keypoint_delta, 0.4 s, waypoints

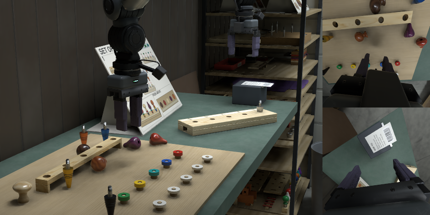R 307 238 1874, 0 100 0, 75 0 -66, 94. L -81 320 1171, 0 100 0, 63 0 78, 40. Base. Camera 439, 0 23 97, 100 1 0

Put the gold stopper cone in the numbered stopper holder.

R500500500 L392501378485500508510499492 B500500500
